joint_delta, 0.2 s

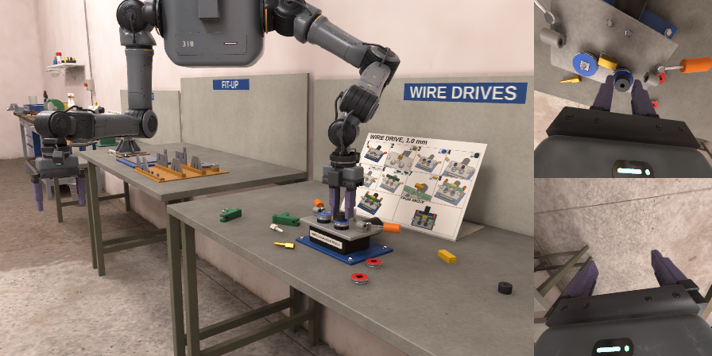R joints -2 0 17 102 10 -98 113, 407 -367 137, 4 1 -100, 65 -76 2, 94. L joints 35 55 -58 87 -71 -27 68, 416 378 115, 0 0 -100, 65 76 0, 33. Torso joints 634. Base. Camera 1516 223 442, -98 -4 -21, -3 100 -1

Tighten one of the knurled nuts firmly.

L472490545496483483753500 B500500500
